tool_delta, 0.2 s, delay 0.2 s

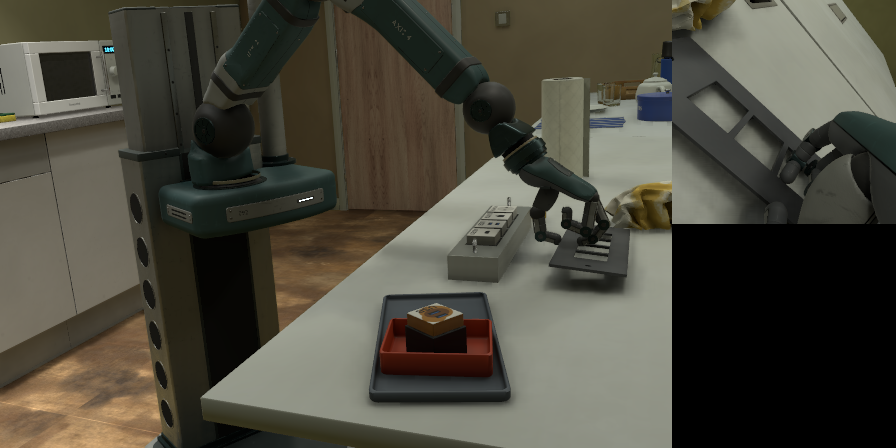R 320 302 957, -3 100 -7, 91 0 -42, 11, tips 18 29 106, 20 64 109, 6 45 63. Base. Camera 318, -2 24 97, 100 8 0

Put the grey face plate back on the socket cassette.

R499500486500500500489t501510495i500487493m500500500 B500500500
